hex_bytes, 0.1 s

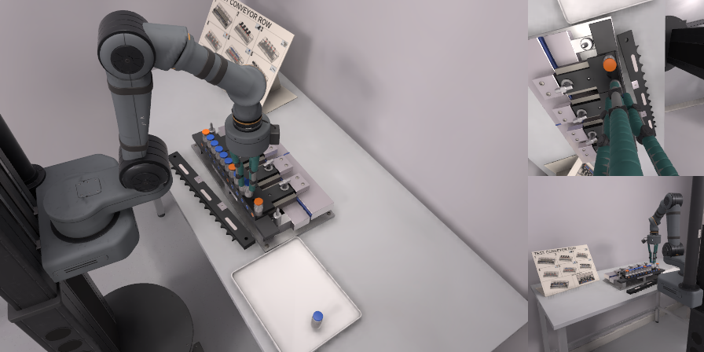R -28 782 665, 0 100 0, -48 0 -88, 20. Base. Camera 1746, 1 75 66, 100 -1 0

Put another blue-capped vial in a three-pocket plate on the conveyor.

7F17F981A800800800DE1800800800
